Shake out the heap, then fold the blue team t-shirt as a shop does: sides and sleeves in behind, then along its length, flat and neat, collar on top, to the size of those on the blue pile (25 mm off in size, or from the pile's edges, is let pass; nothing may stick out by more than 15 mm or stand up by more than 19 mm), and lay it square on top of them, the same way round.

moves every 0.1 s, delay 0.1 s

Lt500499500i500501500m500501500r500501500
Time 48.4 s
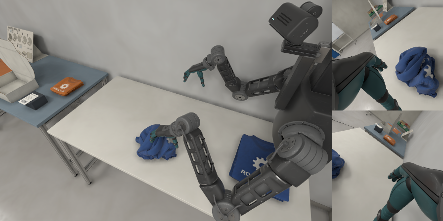C544 R541660483500600501410500544096t515488623i521606624m504606625r487607622e619681487 L499680384501600499590499456096t515512623i521394624m504394625r487393622e558688314

L501503502500502500500t500489501i500512501m500512500r500512500
L502509504500504500500t500488501i500514501r500512500
L504514506500506500500t500486501i500513500m500512500r500512500
L504517507500508500500t500487500i500512500m500512500r500512500
L505519508500509500500t500488500i500512500m500512500r500512500
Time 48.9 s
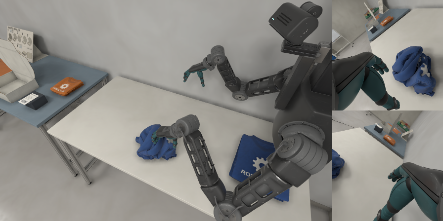C544 R541660483500600501410500544096t515488623i521606624m504606625r487607622e619681487 L500685387501600499586499449069t515495625i521413625m504410625r488410622e561689313

L505522510500510500500t500495500i500505500m500511500r500510500
L506523511500511500500t500496500i500504500m500505500r500505500
L506525511500511500500t499500500i500501500m500500499r500503500
L506525511501512501500t500490499i500507499m500501499
L506525511501512501500t500497500i500501500m500501500
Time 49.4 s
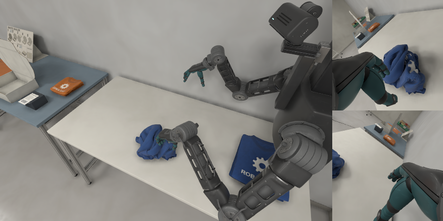C544 R541660483500600501410500544096t515488623i521606624m504606625r487607622e619681487 L503698392500600500574500433051t515487624i521422625m504419625r488420622e566692310

L506525511500512500500t501491499i500505500m500504500
L506524511500511500500t500502500i500497500m500501500
L505522510500510500500t500503500
L505520509500509500500i500497500
L504517507500508500500
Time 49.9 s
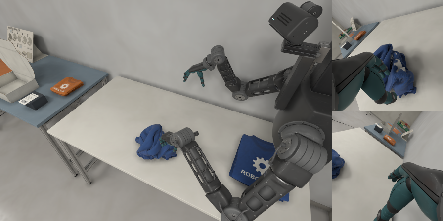C544 R541660483500600501410500544096t515488623i521606624m504606625r487607622e619681487 L506710398500600499559499419049t515485624i521421625m504421625r488420622e568693309

L503514506501507500500
L502510504501505500500
L501505502500502500500
hold
hold
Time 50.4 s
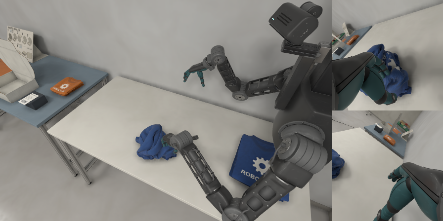C544 R541660483500600501410500544096t515488623i521606624m504606625r487607622e619681487 L507715400500600500553500415050t515485624i521421625m504421625r488420622e569693309

L500499500
hold
L500503500
L500508500
L500514500
L500517500
L500519500
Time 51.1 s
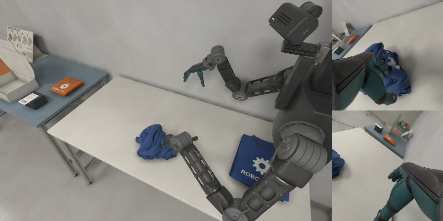C544 R541660483500600501410500544096t515488623i521606624m504606625r487607622e619681487 L507718400500600500553500415050t515485624i521421625m504421625r488420622e570694309

L500521500
L500521500
L500520500
L500518500m500500501
L500515500m500499501
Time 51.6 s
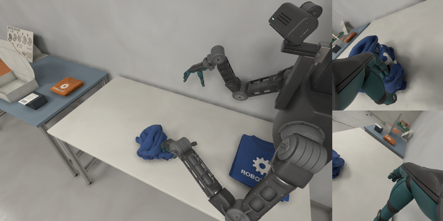C544 R541660483500600501410500544096t515488623i521606624m504606625r487607622e619681487 L507729400500600500553500415050t515485624i521421625m504421625r488420622e573695309

L501511500
hold
L502506499
Lm500497502
Li500499501
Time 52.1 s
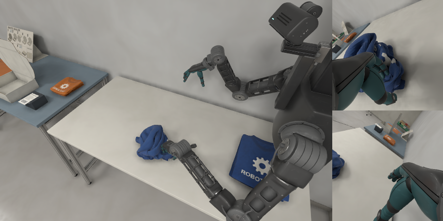C544 R541660483500600501410500544096t515488623i521606624m504606625r487607622e619681487 L507731400499600501553502415049t515486624i521421626m504422625r488420622e574696309

Lm500496502
hold
Lt500499500i500501500m500498502r500501500
Lt500495500i500505500m500504501r500505500
Li500506500
Lt500495500i500506499m500504500r500505500
Lt500496500i500506499m500504500r500505500
Lt500497500i500506500m500504501r500505500
Lt500497500i500504500m500503501r500505500
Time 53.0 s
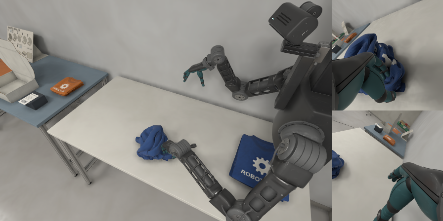C544 R541660483500600501410500544096t515488623i521606624m504606625r487607622e619681487 L507731400499600501553502415036t515479624i521427625m504429624r488427622e574696309

Lt500496500i500505500m500503501r500505500
Lt500496500i500506500m500504501r500505500
Lt500496500r500505500
Lt500495500i500506500m500503501r500505500
Lt500495500i500507500m500504501r500505500
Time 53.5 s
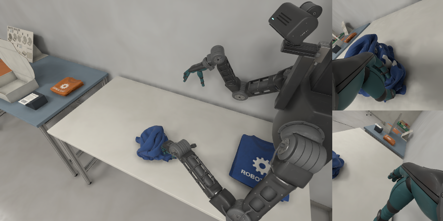C544 R541660483500600501410500544096t515488623i521606624m504606625r487607622e619681487 L507731400499600501553502415027t515476624i521433626m504434625r488434622e574696309

Lt500495500i500507500r500506500
Lt500494500i500508500m500504501r500506500
Lt500494500i500509499m500504501r500506500
Lt500493500i500510499m500504501r500506500
Lt500492499i500504498m500504500r500506500
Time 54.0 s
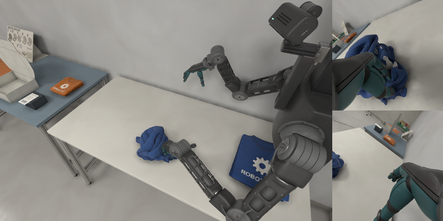C544 R541660483500600501410500544096t515488623i521606624m504606625r487607622e619681487 L506731400499600501553501415017t515471625i521439627m504439625r488442622e574696309

Lt500491499m500504500r500506499
Lt500496499i499502499m500504500r500507499
Lt501489497i499507499m500501500r500501499
Lt503475491i499515495m500505498
Lt504462482i499522490m500508496r501500500
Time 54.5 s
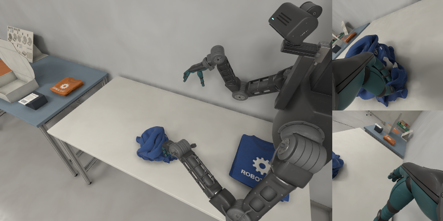C544 R541660483500600501410500544096t515488623i521606624m504606625r487607622e619681487 L507731400499600501553501415009t515467625i521443626m504444625r487448622e574696309

Lt505463481i498522490m500509496r500502500
hold
Lt505466482i501521490
Lm501508497
Lt504465481r500502499
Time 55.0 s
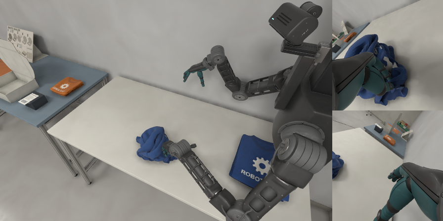C544 R541660483500600501410500544096t515488623i521606624m504606625r487607622e619681487 L507731400499600500553501415000t516461624i521446625m504446624r487448622e574696309

Li500522489
Lm501508496
Lr501502500
hold
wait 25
L500496500
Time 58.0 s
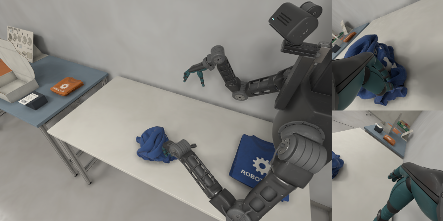C544 R541660483500600501410500544096t515488623i521606624m504606625r487607622e619681487 L507731400499600500553501415000t516461624i520446625m505447624r488450622e574696309

L500487501
L498480502
L497477502
L497477502
L498477503
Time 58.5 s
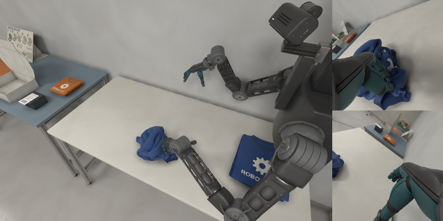C544 R541660483500600501410500544096t515488623i521606624m504606625r487607622e619681487 L506724401500600500553500415000t516460624i520446625m505447624r488450622e571695310

L498478504501499500500
L497477506502497501500
L497475507502496502500
L497472508502496502500e494500512
L496469509502495502500
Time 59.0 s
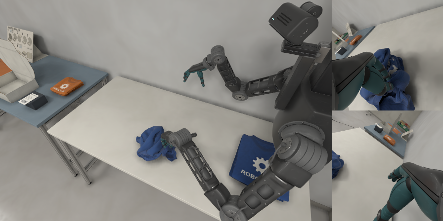C544 R541660483500600501410500544096t515488623i521606624m504606625r487607622e619681487 L505710403498600502557503418000t516460624i520446625m505447624r488450622e566693314

L496466510502495502500
L496462511503495503500
L495460511503494503500
L495459512503493503500
L495457513504493503500
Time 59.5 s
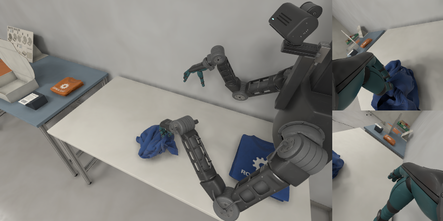C544 R541660483500600501410500544096t515488623i521606624m504606625r487607622e619681487 L502691409493600507565509424000t516460624i520446625m505447624r488450622e559691322

L495457512504494503500
L495457512503494503500
L495458512503494503500
L495459512503494503500
L495462511503494503500
